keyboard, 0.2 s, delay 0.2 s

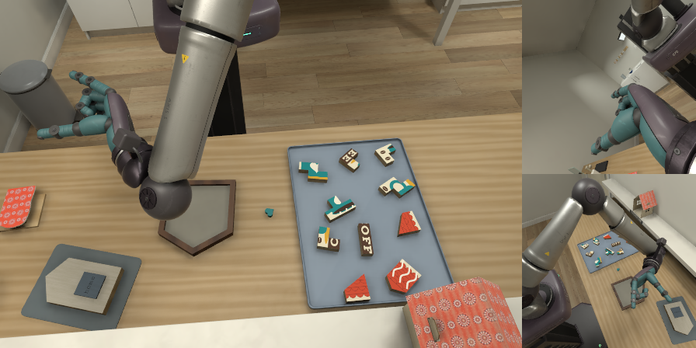R -340 403 415, -98 -10 18, 20 -14 97, 72, tips 15 -12 123, 15 105 124, 6 44 75, -10 40 68, -22 38 62. Base. Camera 750, -3 83 55, 100 4 0

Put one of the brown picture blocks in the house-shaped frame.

> d18 f10 s4 q4 j1 x12 thumb 0 7 2 index 0 -10 2
